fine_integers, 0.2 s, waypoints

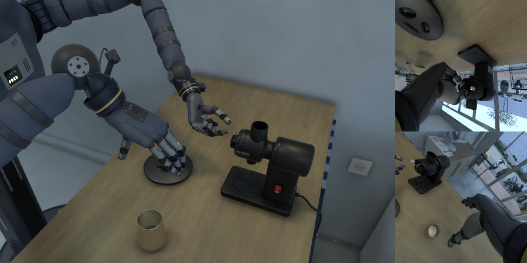R 569 -253 287, 0 0 -100, 100 0 0, 96, tips 15 -12 123, 21 106 124, 4 106 125, -13 107 122, -28 104 102. L 695 32 170, 89 -45 7, 20 52 83, 4, tips 15 -32 123, 16 -59 124, 6 -44 73, -10 -40 65, -21 -39 59. Base. Camera 730 -697 717, -12 78 -61, 99 17 1
56853,-25317,28654,-22212,-22213,4,9600,1495,-1205,12306,2111,10566,12423,395,10634,12532,-1254,10669,12162,-2815,10436,10223,69455,3184,17022,10068,11385,4157,400,1538,-3231,12306,1586,-5899,12404,640,-4364,7335,-1007,-4009,6510,-2134,-3946,5894,0,0,0

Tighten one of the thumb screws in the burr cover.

56845,-25257,28663,-22209,-22216,4,9600,1492,-1200,12307,2112,10562,12425,393,10631,12533,-1256,10666,12164,-2816,10434,10224,69629,2968,16938,9024,12675,4476,638,1500,-3034,12380,1536,-6167,12528,540,-4363,7414,-1007,-4058,6627,-2122,-3849,5939,17,0,-2
